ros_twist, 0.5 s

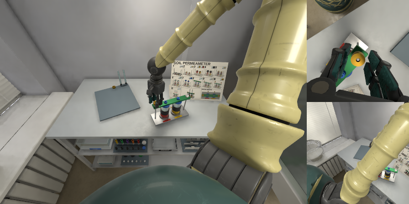R 502 -381 191, 0 1 -100, 99 10 0, 41. Head -39 45. Camera 113 -51 705, 55 -44 -71, -63 -78 0

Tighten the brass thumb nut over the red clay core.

twist: {linear: {x: -0.001, y: -0.001, z: 0.000}, angular: {x: 0.01, y: -0.03, z: 2.07}}
gripper: {position: 0.041}
head: {pan: 0.00, tilt: 0.00}
